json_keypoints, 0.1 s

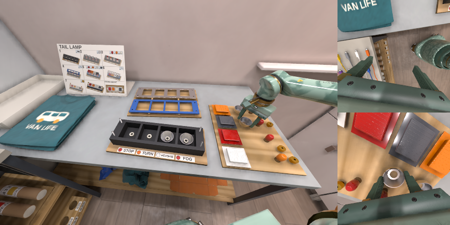R 458 -481 815, 0 0 -100, 94 34 0, 55. L 425 445 993, 0 0 -100, -66 -75 0, 110. Base. Head -14 46. Camera 203 -20 1243, 68 -17 -72, -25 -97 0
{"right": {"points": [458.1, -480.7, 935.3, 422.7, -493.5, 815.4, 493.0, -468.3, 815.2]}, "left": {"points": [424.2, 444.1, 1113.4, 381.6, 395.7, 993.1, 467.5, 493.4, 993.7]}, "base": [0.0, 0.0, 0.000], "head": [-0.249, 0.797]}

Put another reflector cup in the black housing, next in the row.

{"right": {"points": [458.4, -476.7, 957.1, 424.7, -489.0, 837.1, 492.2, -464.7, 837.0]}, "left": {"points": [424.3, 444.3, 1113.3, 381.7, 396.0, 993.0, 467.6, 493.6, 993.6]}, "base": [-0.1, -0.1, 0.000]}
